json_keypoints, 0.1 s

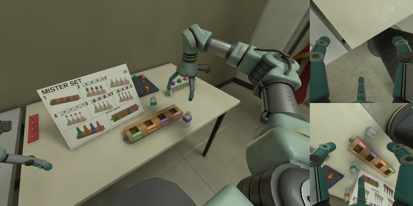R 496 -455 207, 0 0 -100, -25 97 0, 124, tips 0 -70 147, 61 35 147, -61 35 147. L 398 199 211, 0 0 -100, 0 -100 0, 142, tips 0 82 147, 71 -41 147, -71 -41 147. Base. Camera 97 -46 582, 66 -40 -64, -52 -86 0
{"right": {"points": [495.7, -454.9, 326.6, 513.7, -524.1, 206.4, 477.6, -385.0, 206.8], "thumb": [0.0, -69.8, 146.9], "index": [60.6, 34.9, 147.1], "middle": [-60.5, 34.9, 147.1]}, "left": {"points": [398.5, 198.6, 330.6, 398.4, 117.7, 210.5, 398.1, 279.8, 210.8], "thumb": [0.0, 82.0, 146.6], "index": [71.1, -41.0, 146.5], "middle": [-71.1, -41.0, 146.5]}, "base": [0.0, 0.0, 0.000]}

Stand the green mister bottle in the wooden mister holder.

{"right": {"points": [568.0, -416.8, 300.7, 577.2, -479.5, 180.5, 558.3, -353.1, 180.9], "thumb": [0.0, -63.8, 146.9], "index": [51.6, 29.9, 147.1], "middle": [-51.5, 29.9, 147.1]}, "left": {"points": [399.1, 198.9, 330.2, 398.9, 118.0, 210.2, 398.7, 280.1, 210.3]}}
